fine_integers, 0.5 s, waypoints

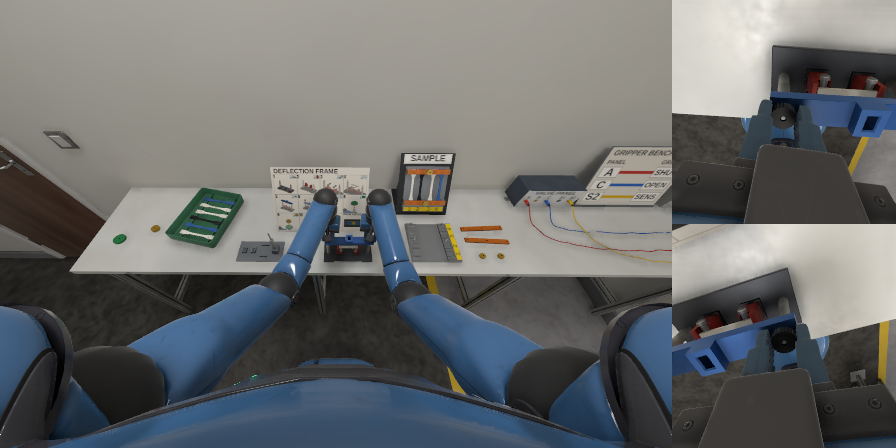R 592 -137 131, 0 0 -100, -11 -99 0, 25. L 593 33 132, 0 0 -100, -12 -99 0, 25. Base. Head 0 54. Camera 105 -1 896, 59 0 -81, 0 -100 0
59231,-13734,13128,31351,-1730,26,2529,59295,3252,13209,31343,-1867,-18,2491,0,0,0,9,9420

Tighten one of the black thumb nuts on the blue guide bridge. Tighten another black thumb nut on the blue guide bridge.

59206,-13707,13122,26478,-16916,-18,22,59119,3296,13250,26400,-16921,-16,0,9,0,2,11,9420
